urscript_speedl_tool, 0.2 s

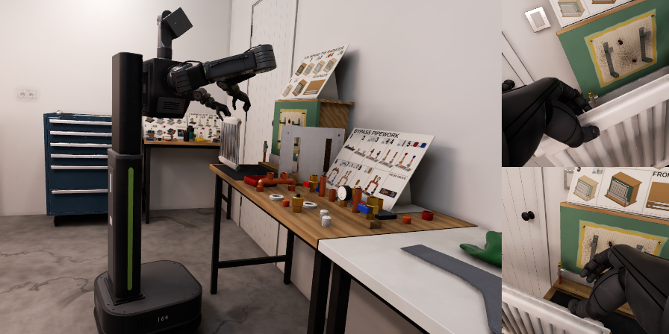R -58 -25 1707, -10 80 59, 93 -14 35, 35, tips 12 15 104, 17 63 105, 3 63 105, -11 63 102, -23 66 92. L -144 40 1899, 35 89 -31, -91 24 -34, 17, tips 13 -24 104, 18 -55 105, 3 -54 105, -10 -53 102, -23 -54 92. Base. Camera 1078, 1 16 99, 100 -7 0

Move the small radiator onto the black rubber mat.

speedl(in_tool([0.000, 0.000, 0.000, 0.00, 0.00, 0.00]), a=5) # right
rq_move(134) # right
set_thumb([0.000, -0.021, 0.005]) # right
set_index([-0.005, 0.030, 0.005]) # right
set_middle([0.000, -0.030, -0.015]) # right
set_ring([0.005, -0.011, -0.005]) # right
set_little([0.000, -0.006, 0.001]) # right
speedl(in_tool([0.000, 0.000, 0.000, 0.00, 0.00, 0.00]), a=5) # left
rq_move(247) # left
set_thumb([0.000, 0.000, 0.000]) # left
set_index([0.000, 0.000, 0.000]) # left
set_middle([0.000, 0.000, 0.000]) # left
set_ring([0.000, 0.000, 0.000]) # left
set_little([0.000, 0.000, 0.000]) # left
set_base([0.000, 0.000, 0.00])
